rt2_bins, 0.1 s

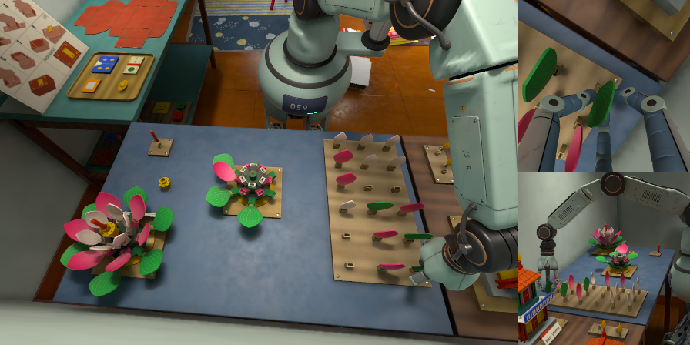R 574 267 57, 0 17 -98, 100 0 0, 23, tips 0 -20 147, 17 10 147, -17 10 146. Base. Camera 687 -99 652, -50 -5 -86, -7 100 -1

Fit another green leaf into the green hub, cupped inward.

0 128 128 128 128 128 128 229 128 130 128 127 127 128 129 127 128 128 128 128
